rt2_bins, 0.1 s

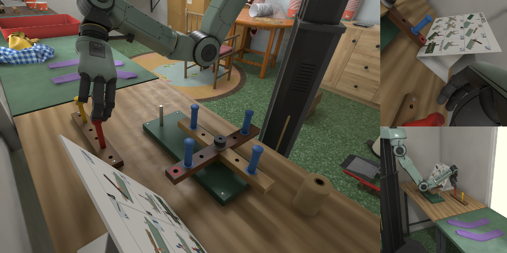R 384 492 146, 20 24 -95, -70 71 3, 44, tips 20 25 149, 31 88 150, 8 88 150, -13 49 80. Base. Camera 24 869 448, 23 -77 -59, -94 -32 5

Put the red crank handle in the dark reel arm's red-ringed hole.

0 129 129 122 128 128 128 158 128 128 128 128 128 128 128 128 128 128 128 128 128 128 128
